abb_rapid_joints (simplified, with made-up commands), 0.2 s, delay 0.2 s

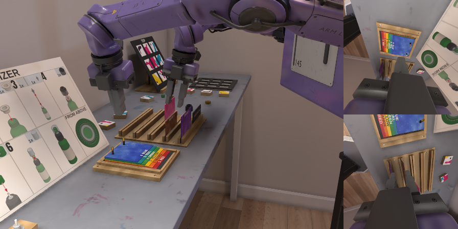R joints 100 58 79 126 -67 -102 36, 438 -194 995, 18 -7 -98, 89 -42 19, 27. L joints 109 -2 52 47 -6 -88 125, 594 -35 1029, -13 -27 -96, 91 -42 0, 0. Torso joints 790. Base. Camera 553 752 1273, -11 -94 -32, -99 11 -1
T_ROB_R: MoveAbsJ [99.7,57.8,79.0,126.2,-66.7,-102.5,35.8], v10, fine, tool0;
T_ROB_R: g_MoveTo 27.2;
T_ROB_L: MoveAbsJ [108.9,-2.5,52.4,47.4,-6.0,-88.4,125.4], v10, fine, tool0;
T_ROB_L: g_MoveTo 0.0;
Set_torso [789.5];
Set_base [0.0,0.0,0.0];

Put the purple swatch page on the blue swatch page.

T_ROB_R: MoveAbsJ [99.2,66.3,78.6,127.9,-56.8,-102.9,28.3], v200, fine, tool0;
T_ROB_L: MoveAbsJ [108.7,-2.5,52.3,47.4,-6.1,-88.2,125.3], v10, fine, tool0;
Set_torso [790.7];
